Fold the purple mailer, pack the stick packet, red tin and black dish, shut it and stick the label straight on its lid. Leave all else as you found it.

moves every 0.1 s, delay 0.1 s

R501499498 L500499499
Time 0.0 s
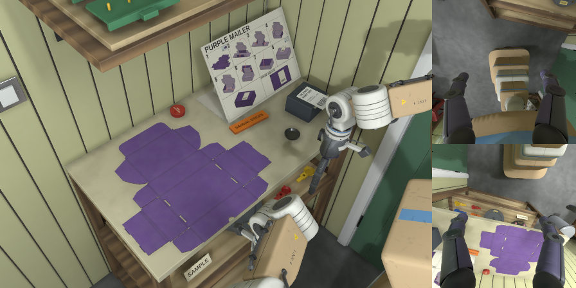C548 R571706416500600500442500419126t500426646i500574647e627636418 L527732358500600500558500581126t500575646i500426647e516651304

R501496498e496501503 L501496499
R500490499e493499508 L501490498e498495501
R500482499e493491508 L501482498e497489501
R501475498e495482502 L500476498e499483502
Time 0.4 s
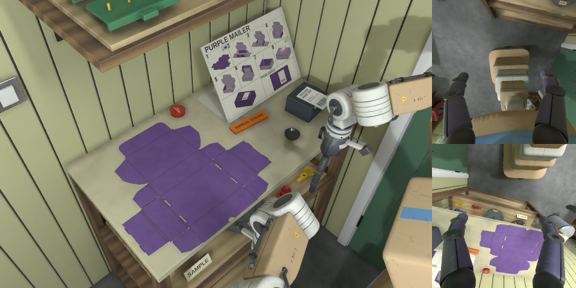C548 R571703416500600500442500419126t500426646i500574647e627636419 L527730358500600500558500581126t500575646i500426647e516650304

R501471498e497477495 L501471498e501480501
R501473498e497477495 L501474498e501481501
R500479498e497480499 L500479499e500483502
R500479499e497480499 L500478499e500482502
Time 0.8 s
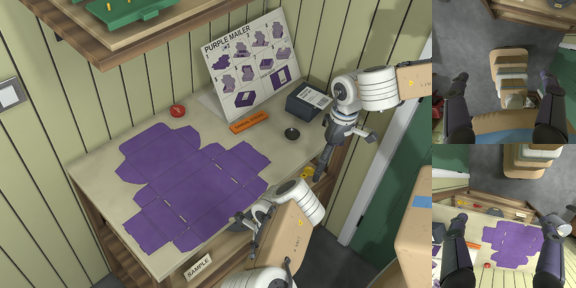C548 R571692416500600500442500419126t500426646i500574647e626627419 L528719357500600500558500581126t500575646i500426647e516642304

R500478499e498479499 L500477499e500482502
R501478498e498479499 L501479498e499483502
R500480498e498480501 L501481499e498484503
R500486499e497484504 L500487499e496488503
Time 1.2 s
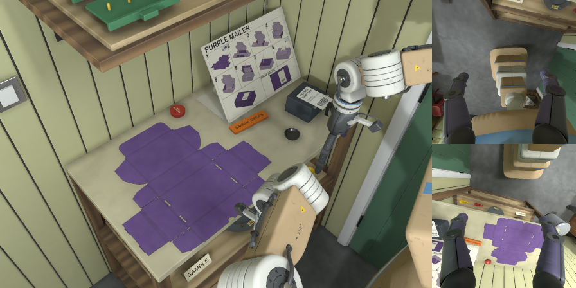C548 R571683416500600500442500419126t500426646i500574647e626618418 L527710358500600500558500581126t500575646i500426647e516634305

Le497496503
hold
hold
L501497498
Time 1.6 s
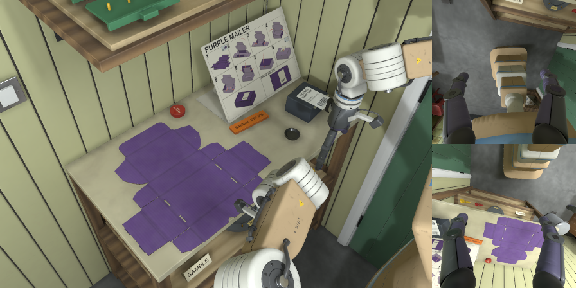C548 R571682416500600500442500419126t500426646i500574647e626614420 L527708358500600500558500581126t500575646i500426647e515631306

hold
hold
B504500498
B511501494
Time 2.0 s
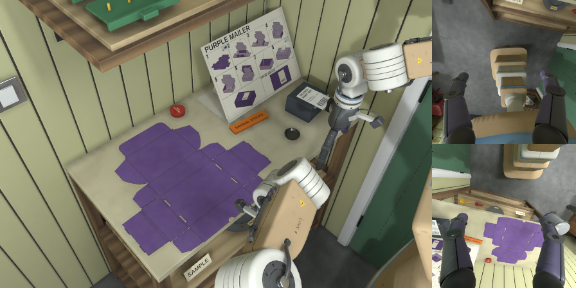C548 R571681416500600500442500419126t500426646i500574647e626614419 L527708358500600500558500581126t500575646i500426647e515631305

B518501489
B525502485
B532502481
B536502479
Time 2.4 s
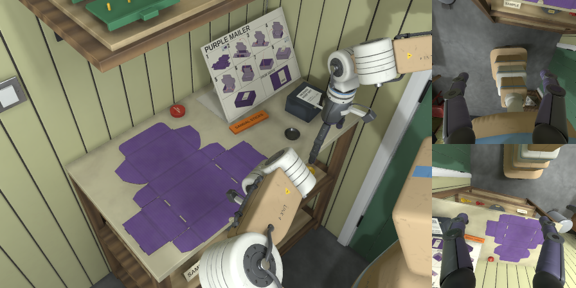C548 R567681422500600500439500421126t500426646i500574647e622614422 L521708365500600500561500579126t500575646i500426647e509631312

B539502477
R502498497 B542503475
B543503475
B543502475
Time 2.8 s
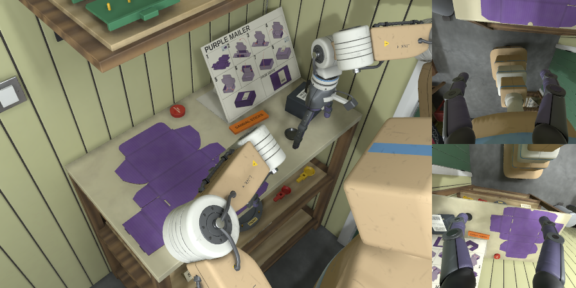C548 R560681433500600500433500425126t500426646i500574647e616614430 L511708380500600500566500575126t500575646i500426647e495631327

B541502476
B539502477
B535502479
B529502483
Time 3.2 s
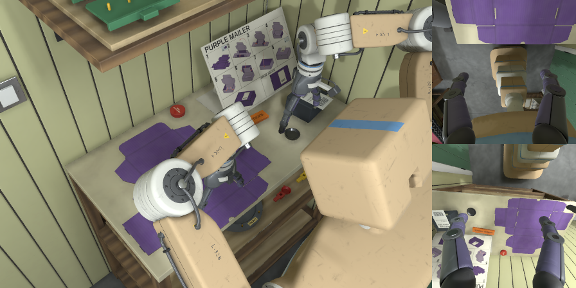C548 R554681445500600500428500430126t500426646i500574647e609614438 L501708396500600500571500570126t500575646i500426647e481631344

B522502487
B516501491
B509500495
hold
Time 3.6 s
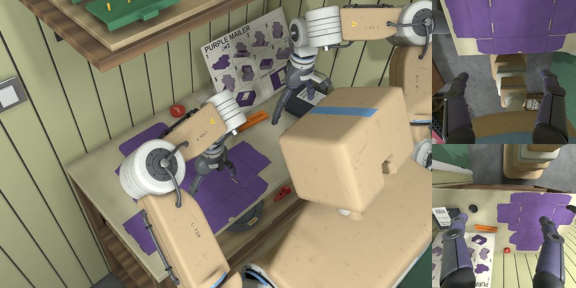C548 R551681451500600500426500433126t500426646i500574647e606614443 L496708404500600500574500567126t500575646i500426647e474631355

hold
hold
hold
R498500500t500501500i500499500 L498500499500498499500t500499500i500501500
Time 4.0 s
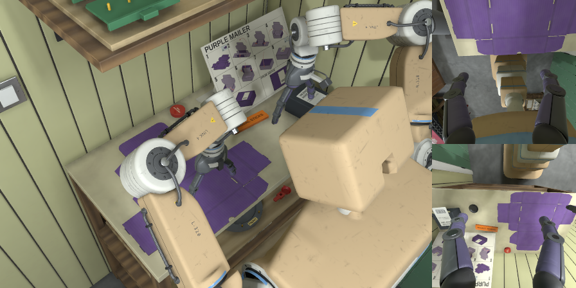C548 R551681452500600500426500433126t500426646i500574647e606614444 L496708404500600500574500567126t500575646i500426647e473631356

R495506503499497502500t500512500i500488500e500503504 L492502500502488497500t500488500i500512500e492499493
R490512506498494505500e503506508 L484504501504475495500e484497484
R486518509498492507500t500510499i500490499e504511515 L478506501506465492500t500490500i500511500e475500479
R483521511498492509500t500507499i500490499 L474507501507459491500t500493500i500511500e467510478
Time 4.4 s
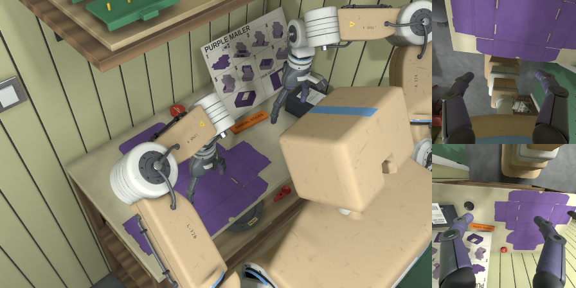C548 R548685454496600498430496429109t500437646i500562647e606615445 L492710405505600504555494583109t500563646i500437647e470631353

R482522512497493509500t500506500i500489500 L473508502506457490500t500494500i500511500e465518479
R483521512497494509500t500505500i500488500 L475508502505459490500t500495500i500511500e469521482
R484520511498495510500t500506500i500488500 L475508502504460489500t500494500i500511500e472521482
R485518510499496510500t500507500i500488500 L477507501503461488500t500493500i500511500
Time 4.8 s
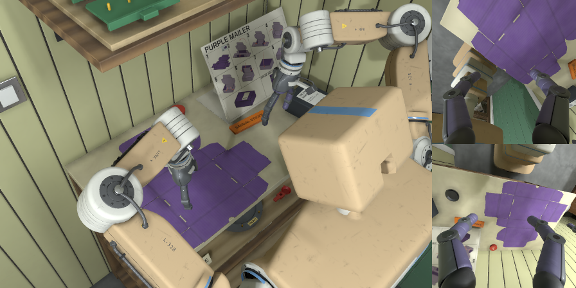C548 R540695459485599492439484423088t500445646i500549647e607623454 L481713407513598517497483598089t500556646i500450647e456636344

R485519511498497510500t500508500i500488500 L477507502503460487500t500492500i500511500
R485519511498498510500t500508500i500488500 L477507502502461487500t500492500i500511500
R485520511498499510500t500508500i500488500 L477508502501460486500t500492500i500512500
R485520511499500510500t500508500i500488500 L477507502501460485500t500492500i500512500
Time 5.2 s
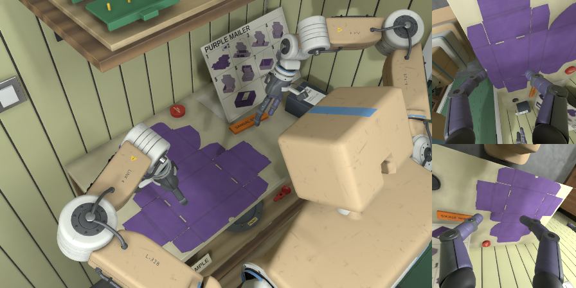C548 R533704464472595488445474421063t500455646i500535647e609631461 L471717408518594530440486579066t500546647i500464647e447645336

R486519511499501510500t500510500i500488500 L478507502501460484500t500493500i500513500
R486519511499502509500t500512500i500495500 L478507502501461484500t500489500i500506500
R485520511500503509500t500512500i500495500 L477507502501461483500t500488500i500506500e490517484
R484521511501503509500t500512500 L476508502501460481500t500487500
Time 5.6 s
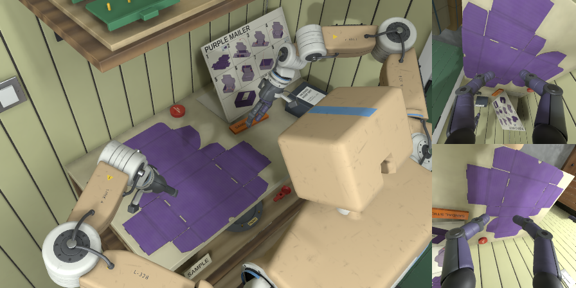C548 R526713469460591487448465422039t500468646i500524647e610639466 L461720410518589541405505532042t500534647i500476647e440654328

R484522511501504510500t500503499i500493498 L475508503501457479500t500496499i500507498
R483522512500506510500t500512496i500479492 L475509503500456479500t500487495i500520492
R485520511500506508500t500504499i500496499 L478508502500460480500t500494498i500506498
R488515508501505506500t500510498i500490497 L483505502501469484500t500489497i500511496
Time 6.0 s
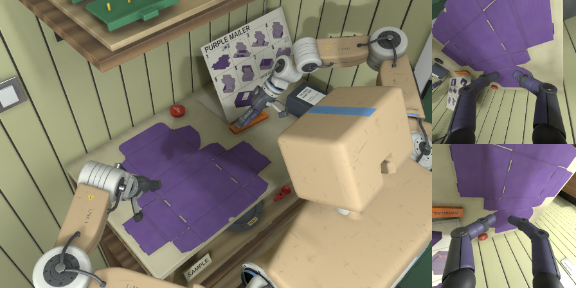C548 R519722475448585490448459425013t500480644i500510643e610648470 L450724412515584552410533472015t500520644i500489643e437662321

R493508504501504504500t500497502i500512504 L490502501501481491500t500503503i500489504
L497500499500493497500
R501499499500500501500
Li500495501
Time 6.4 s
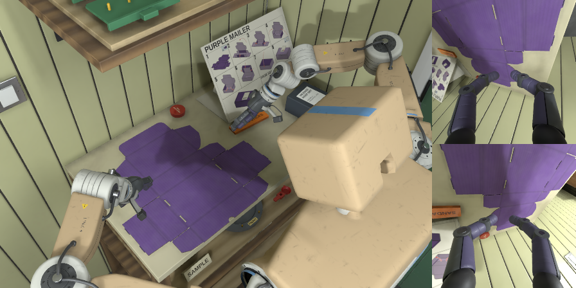C548 R516726476443582493447457427023t500479645i500519646e609653472 L446726412512582556423544453022t500521646i500482646e436666319

hold
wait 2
R501497499 L502498499
R502497498 L502497499
hold
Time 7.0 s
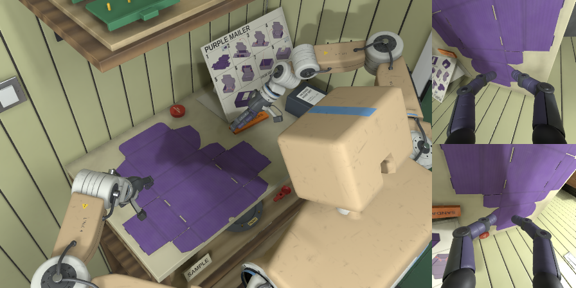C548 R516725477443582492447457427026t500478646i500521646e610653472 L447726412512582556423543453026t500522646i500479646e436666319

R501498499
hold
hold
R490517511 L490517511
R479536523 L479535524
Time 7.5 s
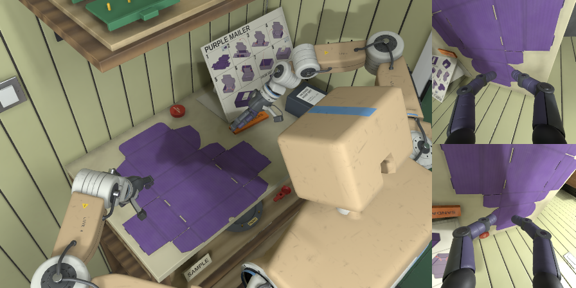C548 R516726477443582493447457427026t500478646i500521646e610653472 L446726413512582556423543453026t500522646i500479646e436666319

R474546529 L474545530
R476541527 L475541527
R486525516 L485525516
R496508504501501501500
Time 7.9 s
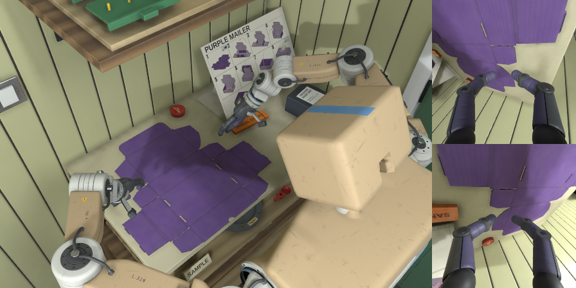C548 R505744488444582492447456427026t500478646i500521646e596663472 L436744425513582555423544453026t500522646i500479646e438674331

hold
hold
R499512498 L503512501
R497524496 L505525503e504512509
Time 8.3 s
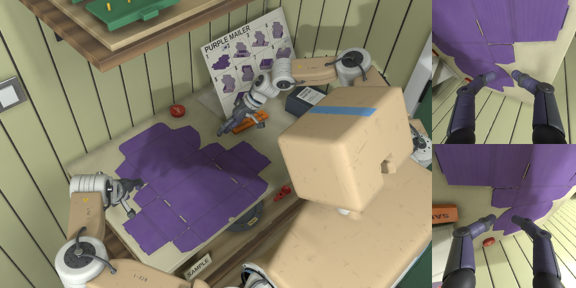C548 R505744489443582493447456427026t500478646i500521646e594665472 L435744425512582556423543453026t500522646i500479646e439676332

R496528495 L506529503
R497524494 L506524503
R497516494e490510497 L506516502
R497508495 L506508502
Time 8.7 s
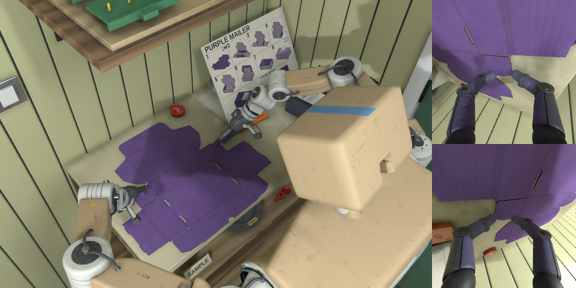C548 R503756487443582492447456427026t500478646i500521646e591672472 L438756427513582556423544453026t500521646i500479646e440681335

R495502493 L507503504t500501500
R493501492 L509502506
R494498493t500499501 L508499505t500503501
R494496493 L508496505t500503501
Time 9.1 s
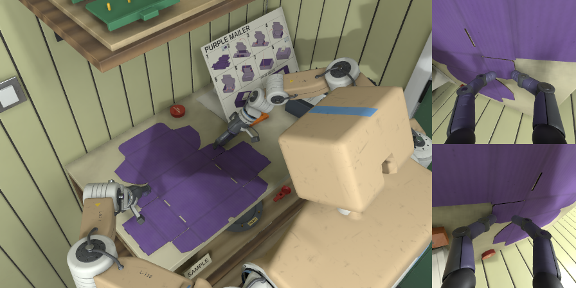C548 R501757485443582493446457427027t500477645i500521646e589673471 L439757428511582556423543453026t500522645i500479646e441682337

R495491494t500502501 L507491505
R495485494t500504500 L506486504t500498500
R494480493t500507499 L507480505t500494499
R493478490t500509498 L510478505t500491499
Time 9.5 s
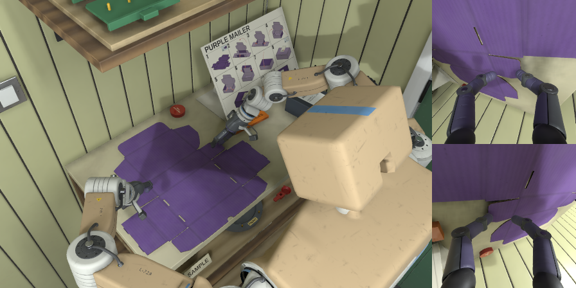C548 R500753484444582494446457427033t500471648i500521646e588671471 L440753430511583555423542452035t500530647i500479646e442681338

R490478487t500511497 L513478508t500488498
R487479485t500514497 L516478511t500486497
R484482482t500515496 L519482515t500483496
R481488480t500516496 L522487517t500482496
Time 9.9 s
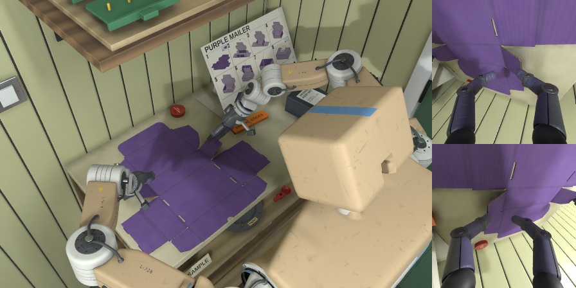C548 R497744481444582495446458427032t500472647i500521646e587666470 L443744433510583555423542452035t500530647i500479646e442676339

R480495478t500514497 L525495519t500483496
R482501478 L525502518t500490498
R484503481t500498502 L522504515t500501502
R485506482t500493503e482505492 L520506513t500506504
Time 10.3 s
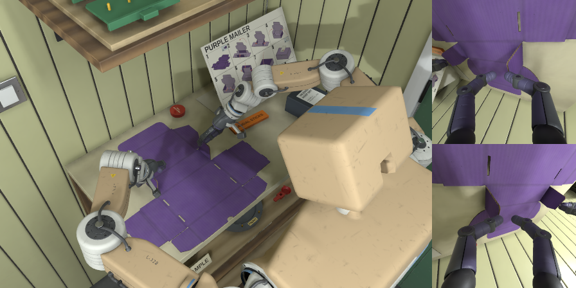C548 R488741474443582493447457427013t500491642i500521646e581664468 L452742441512582556423543453013t500508641i500479646e446674346

R488511485t500491504 L516511510t500509504
R490517488t500488504 L512517507t500511504
R492519490t500486505 L510519506500500500500t500514505
R494516492t500485505 L509515506t500514504
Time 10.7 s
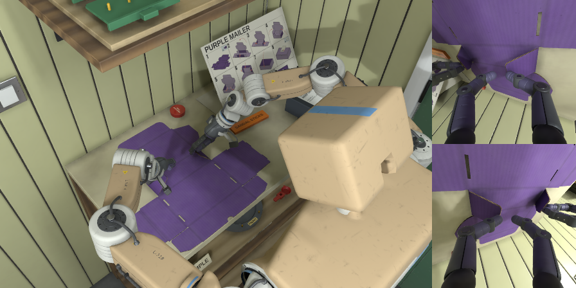C548 R483747468443582493447457427020t500484645i500521646e575667465 L458747445512582556423543453020t500515645i500479646e450677352

R498501495t500492502 L505501502t500508502
R504489500 L500489496t500505501
R508479505t500498500 L494478492t500503500e495485495
R511473508 L491472490t500501499
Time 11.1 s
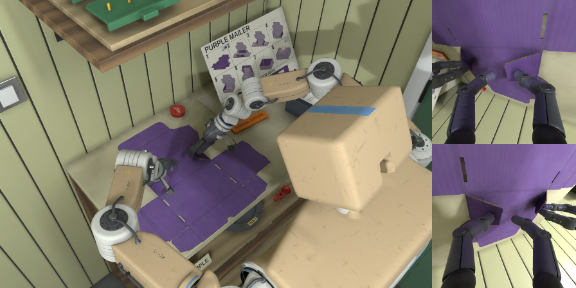C548 R482746468443582493447457427031t500474648i500521646e574668464 L459747446512582556423543453031t500526648i500479646e450679353

R515470511t500502499 L487470487t500498499
R516470512t500504499 L486470485t500496499
R511479508t500504499 L491480489t500496499
hold
